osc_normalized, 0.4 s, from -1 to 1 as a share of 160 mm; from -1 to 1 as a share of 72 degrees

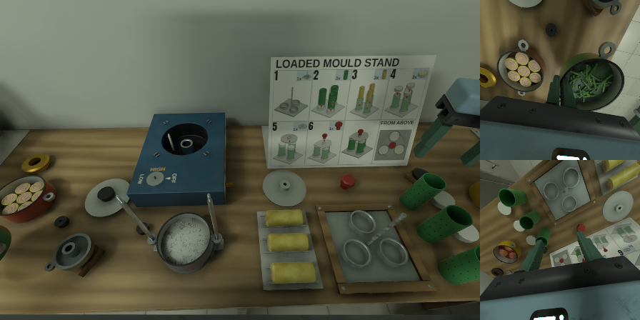R 434 -351 1040, 0 0 -100, 25 97 0, 64. L 374 515 915, 0 1 -100, -100 1 0, 4. Base. Head 0 50. Camera 185 0 1320, 64 0 -77, 0 -100 0

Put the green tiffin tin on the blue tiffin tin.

[0.193, -0.670, -0.115, -0.005, 0.005, -0.265, 0.60, 0.024, -0.180, 0.518, 0.000, 0.000, 0.000, 1.00, 0.000, 0.000, 0.000, 0.000, 0.000]
